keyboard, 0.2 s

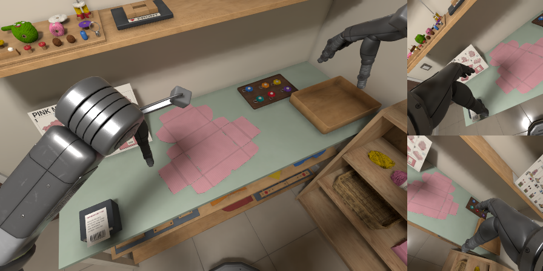R 324 304 415, 0 100 0, -41 0 91, 96, tips 15 -12 123, 21 106 124, 4 106 125, -13 107 122, -28 104 102. L -154 362 258, 0 100 0, 41 0 -91, 96, tips 15 12 123, 21 -106 124, 4 -106 125, -13 -107 122, -28 -104 102. Base. Camera 1640, -4 80 60, 100 4 0

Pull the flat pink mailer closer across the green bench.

R> w1 L> w1 B 28 -48 2.7
